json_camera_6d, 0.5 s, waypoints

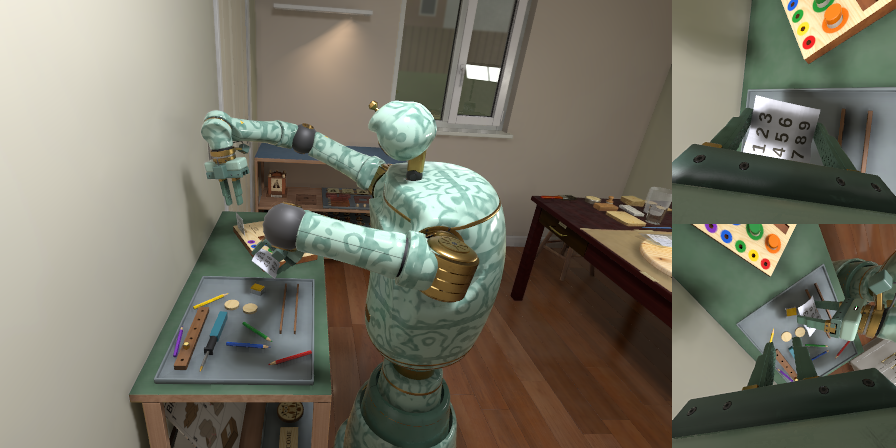R -295 -68 1171, 12 92 37, 95 -1 -31, 25. L -205 109 1212, -61 48 63, 74 64 22, 83. Base. Camera 735, 6 -91 -41
{"right": {"position": [-0.295, -0.068, 1.171], "rotation": [0.279, -0.387, 0.879, 0.952, -0.007, -0.306], "gripper": 0.025}, "left": {"position": [-0.205, 0.109, 1.212], "rotation": [0.291, -0.602, 0.744, 0.739, 0.635, 0.224], "gripper": 0.083}, "base": [0.000, 0.000, 0.000]}

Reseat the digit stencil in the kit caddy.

{"right": {"position": [-0.295, -0.068, 1.171], "rotation": [0.279, -0.387, 0.879, 0.952, -0.007, -0.306], "gripper": 0.025}, "left": {"position": [-0.252, 0.033, 1.229], "rotation": [0.457, -0.471, 0.754, 0.373, 0.872, 0.318], "gripper": 0.083}, "base": [0.000, 0.000, 0.000]}
